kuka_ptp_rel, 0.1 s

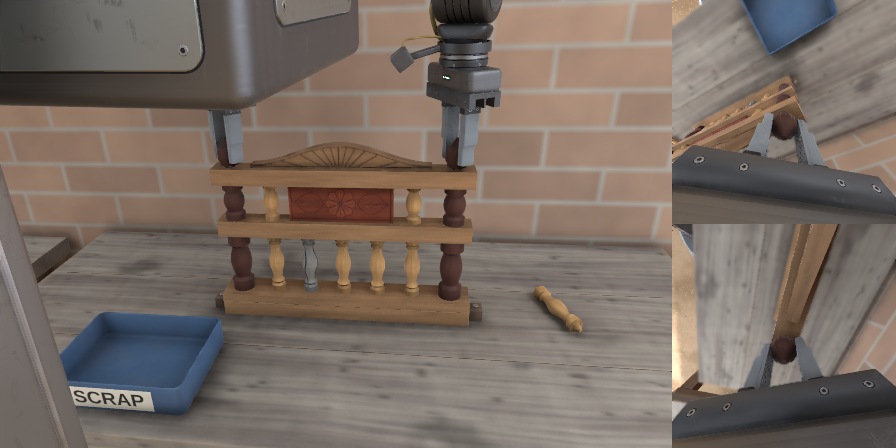R joints 99 25 -125 97 -58 5 36, 531 -223 274, 0 0 -100, 82 58 0, 31. L joints 94 14 -114 101 -66 0 -37, 490 114 274, 0 0 -100, 54 84 0, 31. Torso joints 893. Camera -212 -256 495, 88 26 -41, 26 -96 -4

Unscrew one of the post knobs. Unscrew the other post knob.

R: PTP_REL {A1 -0.35, A2 0.14, A3 0.56, A4 -0.10, A5 -0.52, A6 -0.22, A7 -12.09}
R: GRIP(16.4)
L: PTP_REL {A1 -0.92, A2 0.40, A3 1.42, A4 0.12, A5 -1.22, A6 -0.79, A7 11.66}
L: GRIP(15.7)
